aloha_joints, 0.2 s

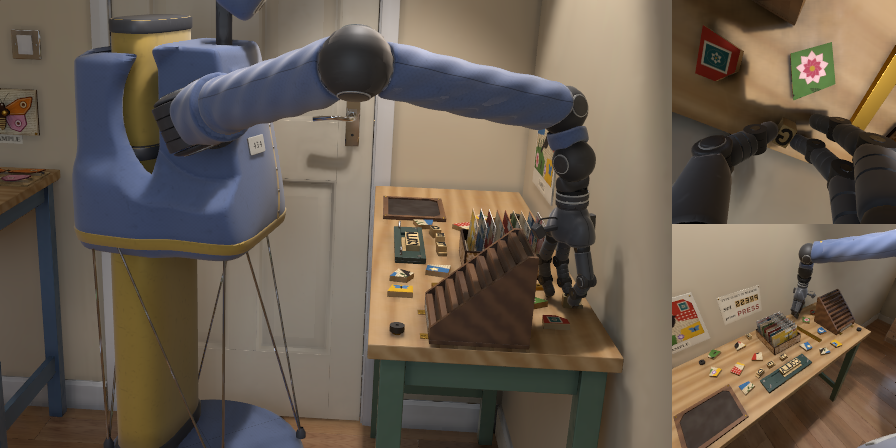R joints 114 38 -120 88 -70 19 16, 882 -289 849, 7 7 -99, -56 83 2, 25, tips 0 -19 177, 15 40 178, -15 18 180. Torso joints 510. Base. Camera 824 -1874 1414, -24 93 -28, 97 26 3
[1.997, 0.657, -2.098, 1.544, -1.214, 0.328, 0.277, 0.17, 0.000, -0.019, 0.177, 0.015, 0.040, 0.178, -0.015, 0.018, 0.180, 0.510, 0.000, 0.000, 0.000]

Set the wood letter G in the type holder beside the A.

[1.997, 0.657, -2.099, 1.544, -1.214, 0.328, 0.277, 0.07, 0.000, -0.016, 0.176, 0.015, 0.040, 0.178, -0.015, 0.012, 0.179, 0.510, 0.000, 0.000, 0.000]
